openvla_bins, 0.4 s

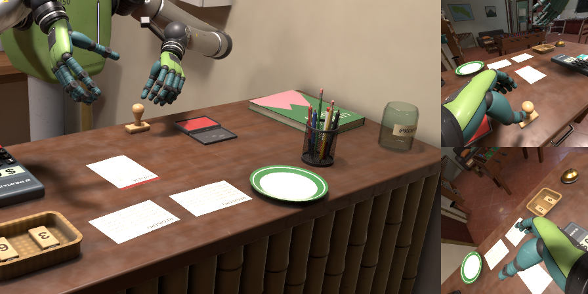R -231 -145 1253, 80 53 29, -22 71 -67, 96, tips 15 -12 123, 21 106 124, 4 106 125, -13 107 122, -28 104 102. L -183 -133 1636, -50 86 -9, -43 -16 89, 56, tips 15 -11 125, 21 -82 125, 4 -82 125, -12 -83 122, -28 -85 109. Camera 644, 8 -91 -40

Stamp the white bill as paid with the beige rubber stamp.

128 128 128 128 128 128 255 128 128 128 128 128 128 128 128 128 128 128 128 128 128 128 124 126 131 127 140 133 139 128 125 128 128 130 128 128 129 128 128 131 128 128 130 128
